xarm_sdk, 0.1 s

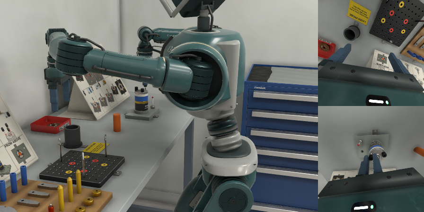R 272 -472 148, 0 -1 -100, 1 100 -1, 13. L 483 21 188, 0 0 -100, 0 100 0, 110. Base. Camera 28 1324 570, 10 -95 -28, -99 -10 1
right.set_servo_cartesian([272.4, -471.8, 147.9, -179.6, 0.0, 179.5])
right.set_gripper_position(98)
left.set_servo_cartesian([483.0, 21.2, 187.7, 180.0, 0.0, -179.9])
left.set_gripper_position(850)
base.move(0.0, 0.0, 0.0)

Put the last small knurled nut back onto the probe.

right.set_servo_cartesian([272.4, -471.8, 143.9, -179.6, -0.1, 179.5])
right.set_gripper_position(0)
left.set_servo_cartesian([483.0, 21.2, 187.6, 180.0, 0.0, -179.9])
